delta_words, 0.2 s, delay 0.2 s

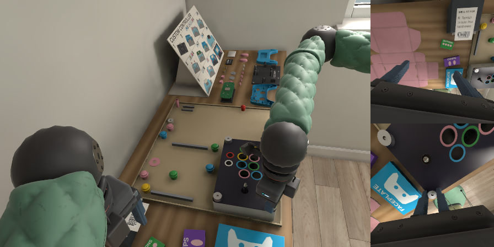R 149 576 344, 0 100 0, 62 0 79, 21. L -158 404 177, 0 100 0, 53 0 85, 110. Base. Camera 1447, -7 65 76, 99 11 0

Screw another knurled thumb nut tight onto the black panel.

R right 1 near 1 cw 50 close 21 L right 0 tipaway 0 B500500500
